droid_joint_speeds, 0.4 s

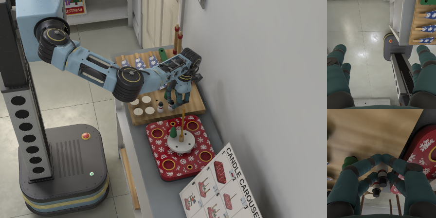R joints 73 40 -88 75 84 -89 109, 503 -255 62, -20 -6 -98, 28 -96 0, 0, tips 19 -5 131, 19 7 131, -19 17 131, -19 -13 131. L joints 109 65 -88 117 -74 104 -37, 402 255 320, 0 0 -100, 0 -100 0, 112, tips 19 66 131, 19 -66 131, -19 -66 131, -19 66 131. Torso joints 726. Base. Camera 125 -1450 1475, 17 63 -76, 97 -22 4

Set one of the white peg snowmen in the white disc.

[0.14, 0.11, 0.08, 0.16, 0.05, -0.20, 0.07, 1.00, 0.000, 0.000, 0.000, 0.000, 0.004, 0.002, 0.000, 0.000, 0.000, 0.000, 0.000, 0.000, 0.00, 0.00, 0.00, 0.00, 0.00, 0.00, 0.00, 0.00, 0.000, 0.000, 0.000, 0.000, 0.000, 0.000, 0.000, 0.000, 0.000, 0.000, 0.000, 0.000, 0.000, 0.000, 0.000, 0.000]
